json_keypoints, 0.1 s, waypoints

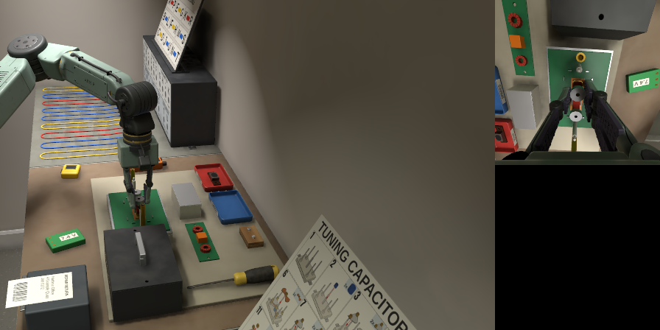R 609 5 106, 0 1 -100, -100 -6 0, 23. Base. Camera 473 -1078 750, 31 84 -45, 95 -31 7
{"arm": {"points": [608.9, 4.3, 225.6, 630.7, 6.3, 105.7, 587.9, 3.8, 105.5]}, "base": [0.0, 0.0, 0.000]}

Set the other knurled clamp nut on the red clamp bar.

{"arm": {"points": [609.6, 5.8, 223.0, 626.2, 9.6, 103.0, 592.1, 2.1, 103.1]}, "base": [0.2, -0.1, 0.000]}
